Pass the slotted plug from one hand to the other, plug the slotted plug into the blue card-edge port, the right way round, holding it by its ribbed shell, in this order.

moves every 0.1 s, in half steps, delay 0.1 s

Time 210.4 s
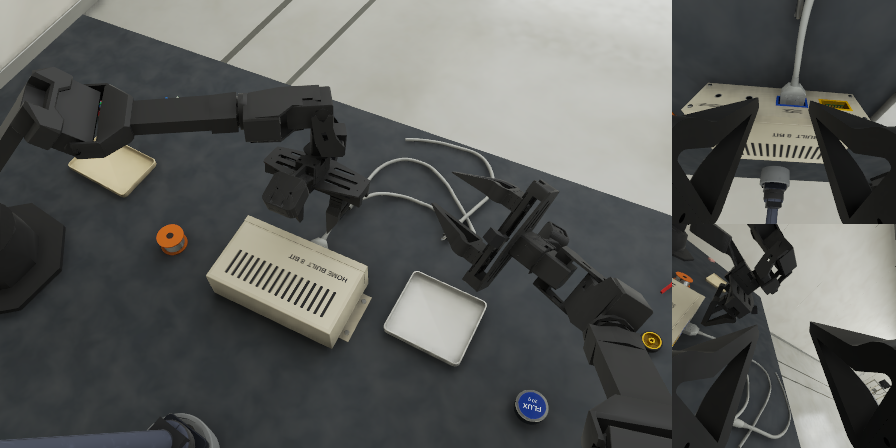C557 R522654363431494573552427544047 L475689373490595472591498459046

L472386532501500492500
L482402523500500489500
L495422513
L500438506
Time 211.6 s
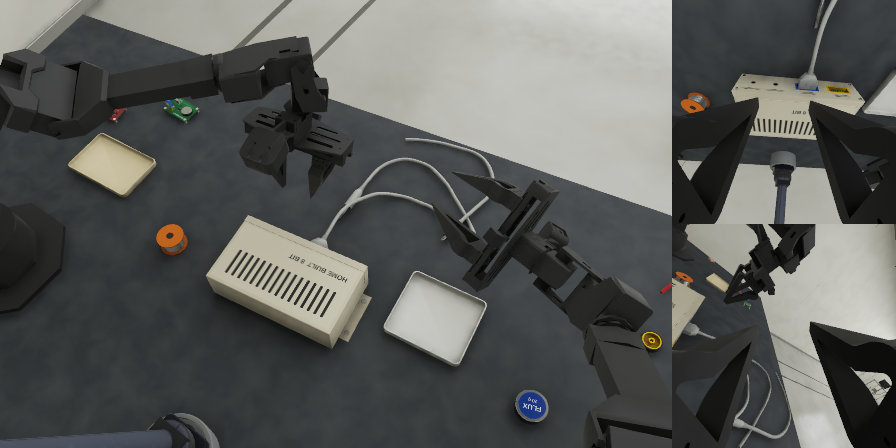C557 R522654363431494573552427544047 L470676378489595471591498459046

done
